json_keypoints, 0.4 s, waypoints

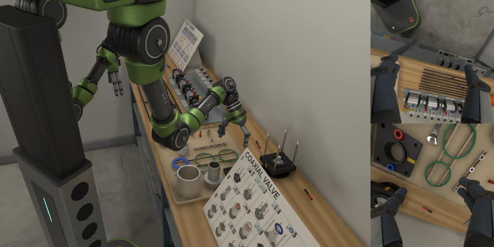R 537 -285 980, 0 0 -100, 4 100 0, 103, tips 0 -61 145, 12 60 147, -12 59 147. L 414 320 1092, 0 0 -100, 42 91 0, 126, tips 0 75 145, 12 -74 147, -12 -74 147. Base. Camera -461 -785 1780, 66 51 -55, 61 -79 1
{"right": {"points": [537.1, -285.7, 1100.1, 534.3, -346.6, 979.9, 538.9, -223.8, 980.4], "thumb": [0.0, -60.5, 145.3], "index": [11.5, 59.7, 146.5], "middle": [-11.5, 59.3, 146.6]}, "left": {"points": [413.4, 320.5, 1211.6, 444.5, 386.7, 1091.6, 382.8, 254.3, 1091.6], "thumb": [0.0, 75.2, 145.4], "index": [11.5, -74.1, 146.5], "middle": [-11.5, -74.1, 146.5]}, "base": [0.0, 0.0, 0.000]}

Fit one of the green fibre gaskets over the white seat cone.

{"right": {"points": [541.7, -266.5, 1050.1, 535.4, -327.2, 929.8, 548.7, -204.6, 930.4], "thumb": [0.0, -60.8, 145.3], "index": [11.5, 60.8, 146.4], "middle": [-11.5, 59.4, 146.1]}, "left": {"points": [413.4, 320.3, 1211.6, 444.5, 386.5, 1091.6, 382.8, 254.1, 1091.5]}, "base": [0.0, 0.1, 0.000]}
